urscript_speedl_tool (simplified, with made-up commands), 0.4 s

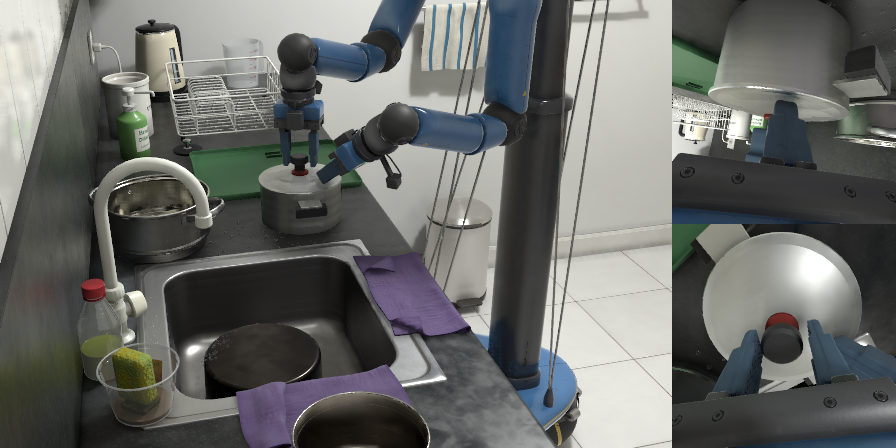R -80 596 1580, 0 100 0, 98 0 -18, 47. L -28 615 1539, -63 63 45, -59 -1 -81, 0. Base. Camera 1630, 0 43 90, 100 1 0

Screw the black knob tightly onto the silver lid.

right: speedl(in_tool([0.001, 0.000, 0.000, 0.01, 0.00, -2.21]), a=5)
right: rq_move(129)
left: speedl(in_tool([0.000, 0.000, 0.000, 0.00, 0.00, 0.00]), a=5)
left: rq_move(254)
set_base([0.000, 0.000, 0.000])
